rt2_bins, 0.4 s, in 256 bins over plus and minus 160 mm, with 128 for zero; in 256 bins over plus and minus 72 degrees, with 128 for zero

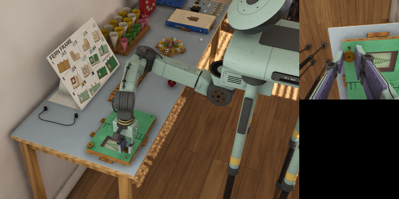R 508 374 86, 0 0 -100, 100 -8 0, 22. Base. Camera 32 1347 1220, 28 -72 -63, -93 -38 1

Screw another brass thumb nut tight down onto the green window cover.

0 129 130 112 128 128 128 214 128 128 128
